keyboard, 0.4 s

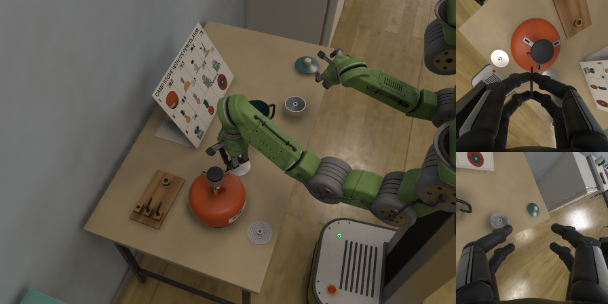R 320 1055 1059, -6 67 74, 61 -57 56, 63, tips 18 -39 147, 18 40 147, -18 39 146, -18 -39 146. L -17 1087 710, -4 100 5, -57 -6 82, 0, tips 18 5 146, 18 -8 146, -18 -7 146, -18 6 146. Base. Camera 1382, -2 83 56, 100 3 0

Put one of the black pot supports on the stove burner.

L> d2 f26 w7 k1 e2 l3
